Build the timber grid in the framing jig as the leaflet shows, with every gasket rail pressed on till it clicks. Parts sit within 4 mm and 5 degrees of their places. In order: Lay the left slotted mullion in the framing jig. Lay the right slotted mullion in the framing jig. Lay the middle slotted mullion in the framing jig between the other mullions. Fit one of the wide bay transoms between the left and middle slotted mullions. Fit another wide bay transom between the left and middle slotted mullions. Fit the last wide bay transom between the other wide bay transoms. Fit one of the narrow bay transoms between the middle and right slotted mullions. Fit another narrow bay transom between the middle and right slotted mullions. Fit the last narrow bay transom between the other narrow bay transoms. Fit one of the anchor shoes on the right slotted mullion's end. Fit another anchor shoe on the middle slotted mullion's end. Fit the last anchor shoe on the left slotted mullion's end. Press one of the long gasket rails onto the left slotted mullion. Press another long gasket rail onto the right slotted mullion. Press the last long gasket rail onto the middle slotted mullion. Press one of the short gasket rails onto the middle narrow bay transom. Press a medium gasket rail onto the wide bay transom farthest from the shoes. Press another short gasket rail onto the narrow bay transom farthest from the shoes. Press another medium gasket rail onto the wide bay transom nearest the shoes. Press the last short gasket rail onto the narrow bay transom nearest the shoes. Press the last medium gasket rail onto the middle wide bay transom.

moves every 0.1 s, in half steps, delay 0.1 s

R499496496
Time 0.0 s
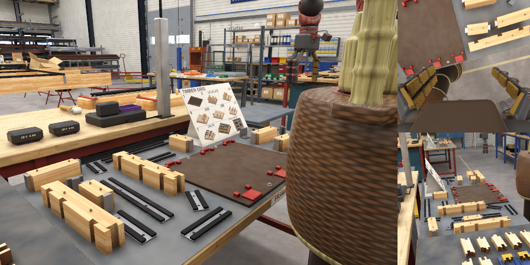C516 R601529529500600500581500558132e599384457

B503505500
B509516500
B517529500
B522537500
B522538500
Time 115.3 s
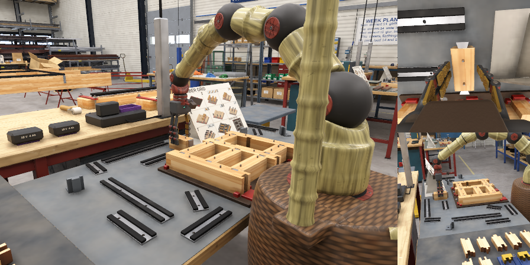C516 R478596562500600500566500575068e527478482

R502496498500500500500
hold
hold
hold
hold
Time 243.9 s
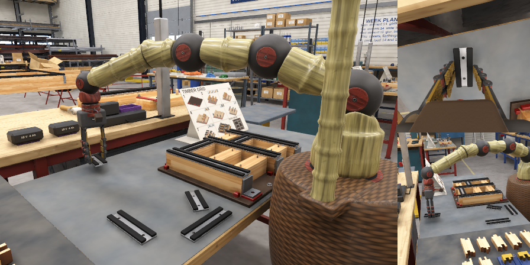C516 R400593503499600501578501563045e496500464

R562406520498526498500
R582424527498532498500
R595444533498534498500
R606466537500536500500
R608480539500536500500
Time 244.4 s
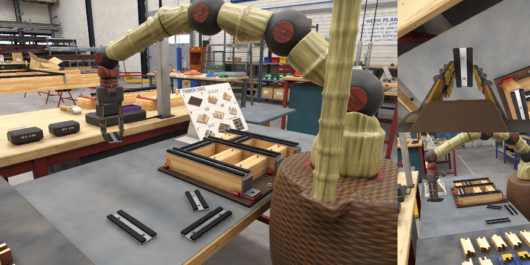C516 R419574510498600500591502541045e509475465

R610490539500534498500
R610494540500534498500
R610496540500536498500
R610494540500536498500
R608494539500534498500
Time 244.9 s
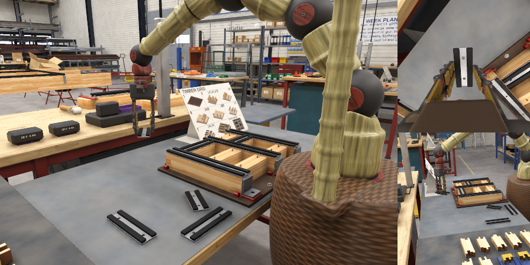C516 R447573521498600500600502510045e526458467

R608496539500534498500
R610496539500534498500
R610496540500534500500
R610494540500536500500
R610496539500536498500
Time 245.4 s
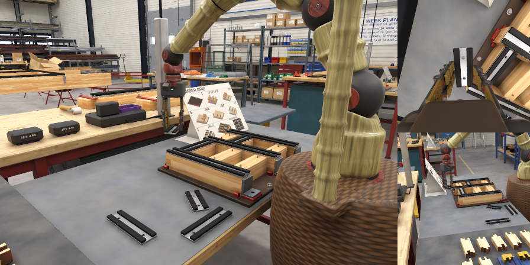C516 R475573532498600500598502478045e542449470

R608496539500534498500
R608496539500534498500
R608496541500534498500
R610498540500534498500
R608500541502532500500
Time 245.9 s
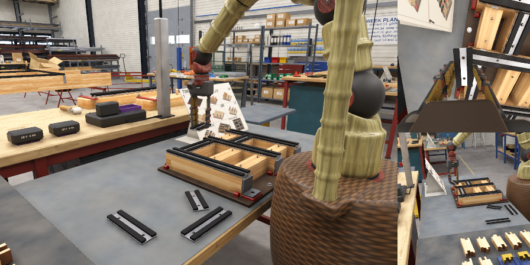C516 R503573542498600500586501448045e556444473

R606504539502528500500
R599516534500518498500
R584526531500508498500
R552534518
R521532507
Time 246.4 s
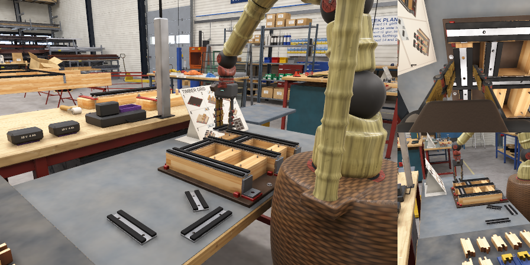C516 R528577552498600500575501434045e567443477

R504518499
R500504498502500500500
hold
hold
hold
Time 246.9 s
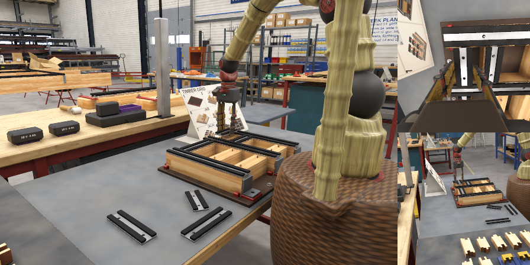C516 R529581552499600501575502434045e567445479

hold
R498498498
R498498498
R498498498
hold
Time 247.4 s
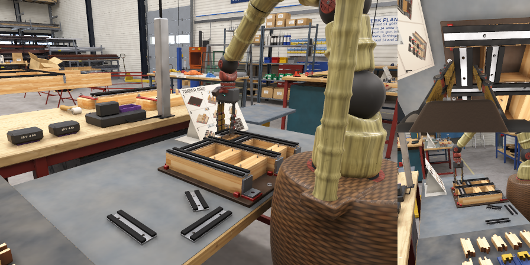C516 R529582552499600501575501434045e566445480

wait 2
R502498498
R500502498500502498500
R499506496
R500506498
R500506498
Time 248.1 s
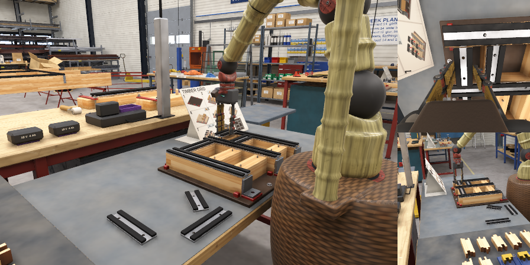C516 R528583552500600501575501433045e566446480

R502506500
R502506498
R502506498
R502508498
R502508500
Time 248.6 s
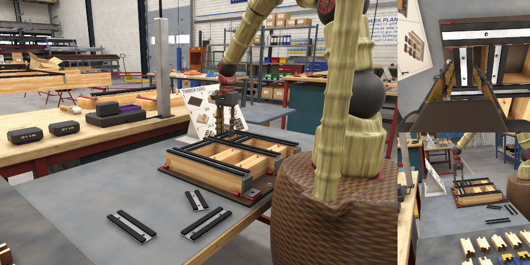C516 R528585552500600501575501433045e565447481

R502510500
R502514500
R502520500
R502524500
R502524498
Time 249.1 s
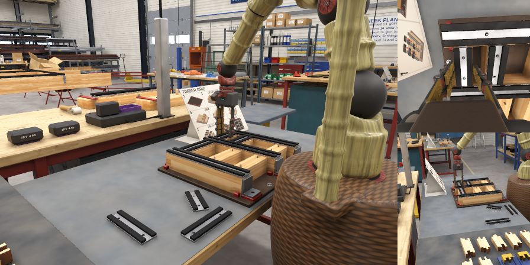C516 R528586552500600501575501433045e565448482

R500498500
R502498500
hold
hold
hold
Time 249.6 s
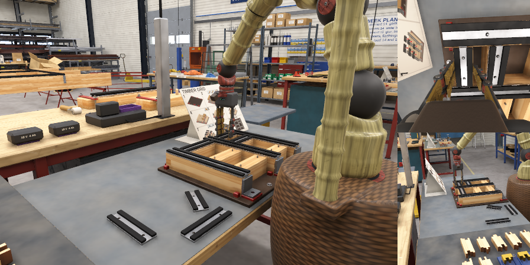C516 R528586552500600501575500433045e565448482

hold
R502498498500500500513
hold
hold
hold
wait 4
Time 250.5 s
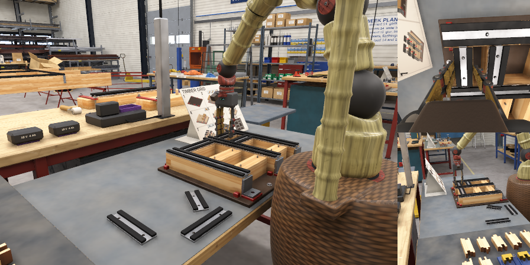C516 R528586552500600500575500433050e565448482

hold
hold
R502494498
R501478496
R500462486500500500505
R495456456
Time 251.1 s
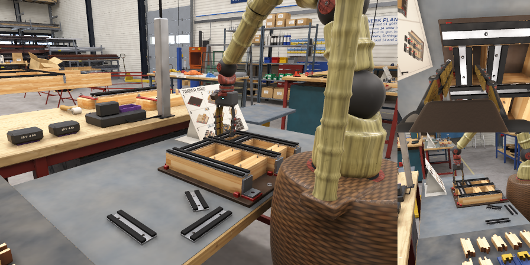C516 R528584552500600501575500433058e565447481

R489464423
R485474399
R482484391
R482492391
R484496393
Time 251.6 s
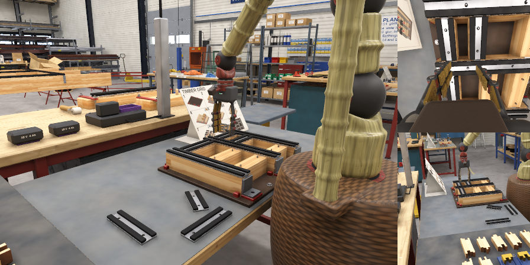C516 R524577529500600501575501433063e567438466

R484496391
R484498389
R484498391
R484498391
R484498391
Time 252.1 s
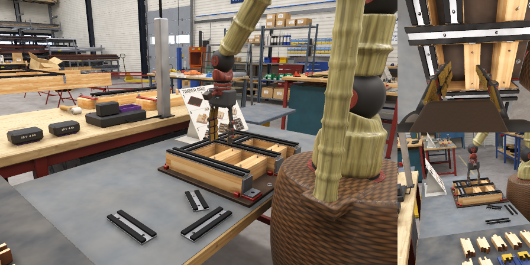C516 R520577501500600502575501433063e569432450

R484498391
R484496391
R484496391
R484498391
R484498391496500503500
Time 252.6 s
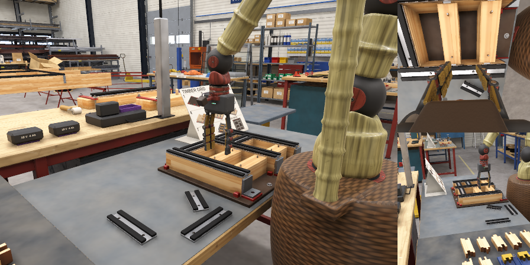C516 R515577472500600502575501433063e572429436

R484496391
R484496391
R484498391
R482498391
R482502391
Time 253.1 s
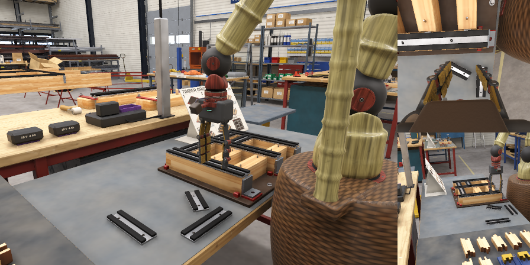C516 R510577444500600502575501434063e575427427

R484508391496498501500
R484520393
R483532399
R489552421
R493564444
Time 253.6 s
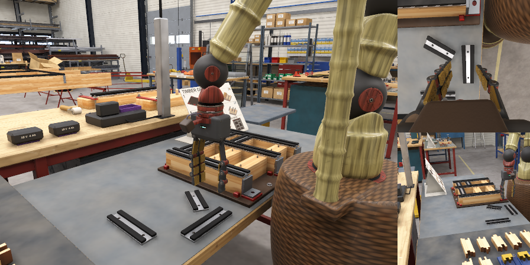C516 R506583417500600501575501434063e569429421

R499558472
R500540490
R502518500
hold
R502498500
